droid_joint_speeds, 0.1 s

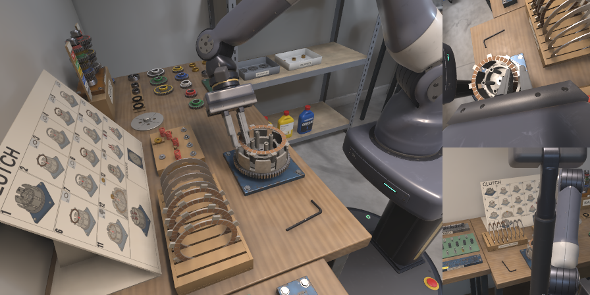R joints 29 41 85 35 78 -134, 473 -82 979, 0 64 -77, 100 0 0, 17. Torso joints 525. Base. Camera 635 364 1344, -20 -76 -63, -95 31 -8

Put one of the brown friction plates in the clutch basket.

[0.00, 0.04, 0.01, 0.01, -0.04, -0.03, 1.00, 0.000, 0.000, 0.000, 0.00]
